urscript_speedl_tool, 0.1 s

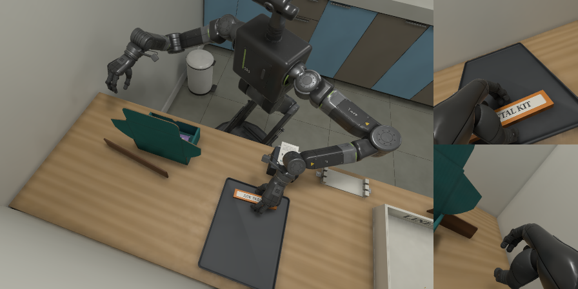R -367 756 681, -26 90 -34, -56 -43 -71, 38, tips 15 20 124, 24 73 125, 6 74 125, -10 40 66, -22 39 60. L 220 901 252, -35 94 6, 26 3 97, 52, tips 15 -14 124, 24 -80 125, 6 -81 125, -10 -41 66, -21 -39 59. Base. Camera 1772, 6 87 48, 100 -7 0

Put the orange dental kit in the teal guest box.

speedl(in_tool([0.000, 0.000, 0.000, 0.00, 0.00, 0.00]), a=5) # right
rq_move(153) # right
set_thumb([0.000, 0.000, 0.000]) # right
set_index([0.000, 0.000, 0.000]) # right
set_middle([0.000, 0.000, 0.000]) # right
set_ring([0.000, 0.000, 0.000]) # right
set_little([0.000, 0.000, 0.000]) # right
speedl(in_tool([0.000, 0.000, 0.000, 0.00, 0.00, 0.00]), a=5) # left
rq_move(177) # left
set_thumb([0.000, -0.015, 0.000]) # left
set_index([0.000, 0.000, 0.000]) # left
set_middle([0.000, 0.012, -0.009]) # left
set_ring([0.000, 0.000, 0.000]) # left
set_little([0.000, 0.000, 0.000]) # left
set_base([0.000, 0.000, 0.00])
